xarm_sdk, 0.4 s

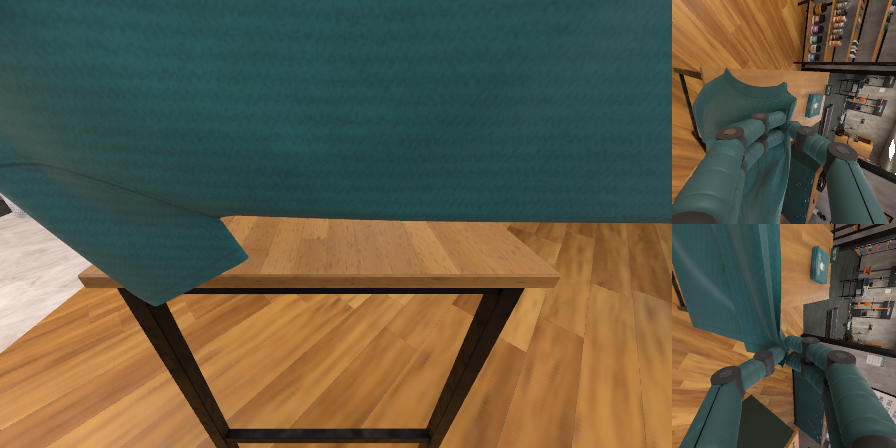R 382 -287 501, 77 1 -64, 64 -1 77, 0, tips 0 -8 145, 12 9 147, -12 8 147. L 389 330 509, 76 0 -65, 65 0 76, 0, tips 0 11 146, 12 -7 147, -12 -7 146. Base. Head 0 30. Camera 199 0 243, 87 0 -50, 0 -100 0
right.set_servo_cartesian([381.6, -287.2, 501.3, 129.5, -0.6, 90.0])
right.set_gripper_position(0)
right.move_thumb(0.0, -7.7, 144.7)
right.move_index(11.5, 8.9, 146.7)
right.move_middle(-11.5, 8.2, 147.3)
left.set_servo_cartesian([389.1, 330.4, 508.6, 130.2, -0.2, 90.2])
left.set_gripper_position(1)
left.move_thumb(0.0, 10.5, 146.5)
left.move_index(11.5, -6.6, 147.1)
left.move_middle(-11.5, -7.0, 146.3)
base.move(0.0, 0.0, 0.0)
head.move(0.1, 30.1)

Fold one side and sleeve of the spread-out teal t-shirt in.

right.set_servo_cartesian([379.6, -287.2, 459.2, 134.4, -0.6, 89.9])
right.move_thumb(0.0, 13.3, 133.0)
right.move_index(11.5, -8.4, 138.2)
right.move_middle(-11.5, -10.0, 138.3)
left.set_servo_cartesian([386.9, 330.7, 465.8, 135.0, -0.3, 90.1])
left.set_gripper_position(0)
left.move_thumb(0.0, -15.3, 132.5)
left.move_index(11.5, 12.4, 137.4)
left.move_middle(-11.5, 9.3, 138.7)
base.move(0.1, 0.0, 0.0)
head.move(0.2, 30.1)
